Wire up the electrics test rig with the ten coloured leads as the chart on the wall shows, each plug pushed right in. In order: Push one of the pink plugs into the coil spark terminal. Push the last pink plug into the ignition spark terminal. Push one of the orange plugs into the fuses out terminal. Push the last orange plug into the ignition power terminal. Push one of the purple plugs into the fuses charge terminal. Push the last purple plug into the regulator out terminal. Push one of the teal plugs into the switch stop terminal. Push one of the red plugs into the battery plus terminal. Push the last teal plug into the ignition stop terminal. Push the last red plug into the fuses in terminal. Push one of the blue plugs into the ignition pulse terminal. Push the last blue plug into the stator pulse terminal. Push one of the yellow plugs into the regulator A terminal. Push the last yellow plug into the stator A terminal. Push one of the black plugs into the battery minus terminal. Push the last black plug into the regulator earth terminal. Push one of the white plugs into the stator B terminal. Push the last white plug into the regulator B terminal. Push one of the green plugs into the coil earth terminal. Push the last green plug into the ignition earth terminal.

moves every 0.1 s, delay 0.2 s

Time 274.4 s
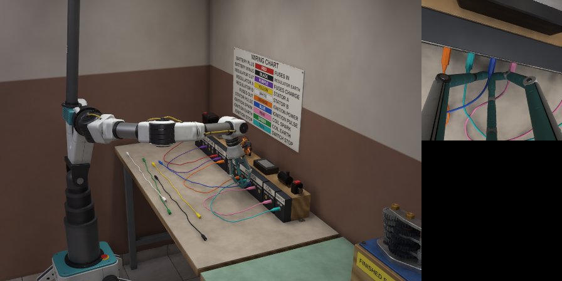C520 R535731750524597499511497401003t500486698i505502699m496502701e451647692

Rt500491501
Rt500492503
Rt500496502
Rt500498501
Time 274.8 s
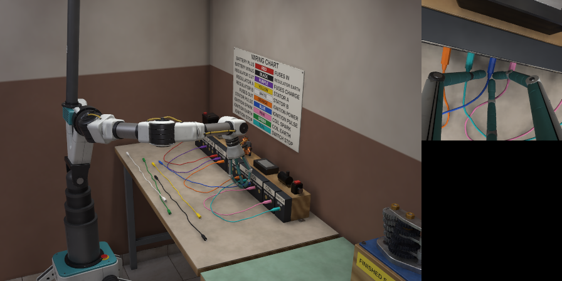C520 R535731750524597499511497401013t500479696i508504699m492504700e451647692

Rt500499501
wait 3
R492487497500498500500
R485475495500494499500
R472466496501482496500
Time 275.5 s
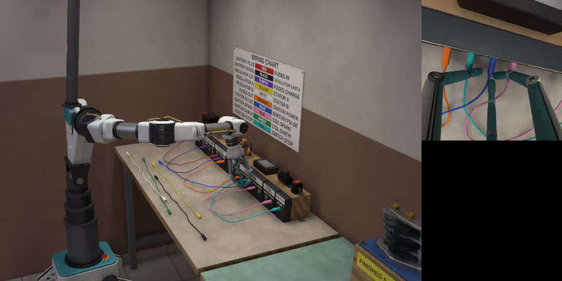C520 R535731750524597499511497401016t500473700i508504699m492504700e451647692

R461466502502471494500
R451476519502463495500
R445486537502461496500
R441495552502461498500
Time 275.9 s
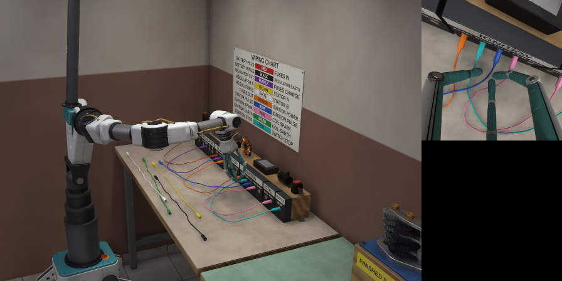C520 R527721750528596506531497405016t500473700i508504699m492504700e445647684

R440500559502462499500
R439501561502463500500
R439502562501464501500
R439501563502464501500
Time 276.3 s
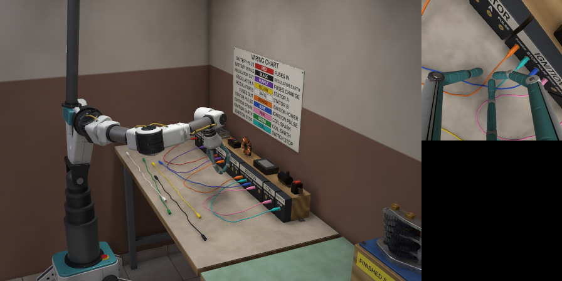C520 R509720767525595519568497427016t500473700i508504699m492504700e440650679

R439502563502464501500
R439502563502463501500
R439503563502463501500
R439504563502463501500
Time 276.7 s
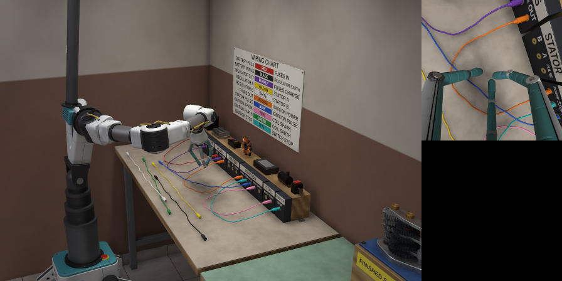C520 R489720787515595529591498459016t500473700i508504699m492504700e444650683

R439505564502464501500
R439506564502464501500
R439509564502464501500e526476558
R439510564502465501500
